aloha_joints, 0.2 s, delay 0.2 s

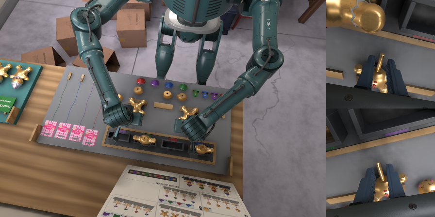R joints 94 23 -111 60 112 -88 -147, 539 -182 49, -26 0 -96, 1 -100 0, 21. L joints 87 4 -97 47 103 -95 -137, 537 49 49, -27 1 -96, 1 -100 -2, 21. Torso joints 330. Base. Camera 733 -22 746, -35 -6 -94, -17 98 1
[1.518, 0.074, -1.689, 0.814, 1.792, -1.658, -2.394, 0.19, 1.645, 0.397, -1.931, 1.042, 1.953, -1.543, -2.566, 0.19, 0.330, 0.000, 0.000, 0.000]

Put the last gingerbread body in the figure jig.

[1.500, 0.069, -1.691, 0.805, 1.781, -1.643, -2.398, 0.19, 1.624, 0.395, -1.930, 1.037, 1.942, -1.526, -2.569, 0.19, 0.330, 0.000, 0.000, 0.000]
